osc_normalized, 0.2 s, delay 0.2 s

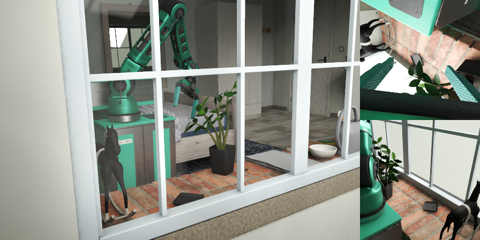R 410 220 335, 43 -49 -76, -6 82 -57, 128. Camera 1840 -673 591, -84 51 -18, 52 85 -3

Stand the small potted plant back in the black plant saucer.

[0.019, 0.143, -0.265, 0.204, -0.136, 0.016, -1.00]
